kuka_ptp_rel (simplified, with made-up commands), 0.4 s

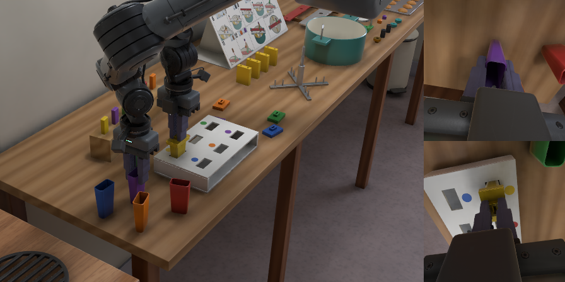R joints 64 -17 -110 63 -68 -16 84, 340 145 108, -1 0 -100, 100 -6 -1, 12. L joints 58 55 -102 100 -53 -24 38, 351 310 75, -1 0 -100, -100 2 1, 25. Torso joints 744. Base. Camera -379 1350 969, 39 -75 -53, -88 -48 4

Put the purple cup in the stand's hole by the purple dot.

R: PTP_REL {A1 -0.89, A2 -0.85, A3 -0.76, A4 -2.13, A5 0.55, A6 0.20, A7 -1.07}
R: GRIP(0.0)
L: PTP_REL {A1 0.05, A2 0.14, A3 0.01, A4 0.24, A5 -0.12, A6 -0.04, A7 0.11}
L: GRIP(22.0)
SET_torso({t1 -1.1})
